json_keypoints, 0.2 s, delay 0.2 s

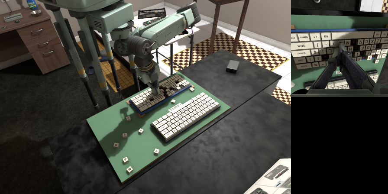R 535 -140 61, 6 20 -98, 29 93 21, 0. Base. Camera 950 -620 635, -51 51 -69, 77 63 -10
{"arm": {"points": [528.0, -163.7, 178.8, 531.9, -149.3, 59.4, 537.7, -130.7, 63.5]}, "base": [0.0, 0.0, 0.000]}

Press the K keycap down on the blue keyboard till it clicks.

{"arm": {"points": [525.3, -170.7, 159.4, 532.2, -148.6, 41.3, 537.8, -130.2, 46.7]}, "base": [0.1, 0.0, 0.000]}
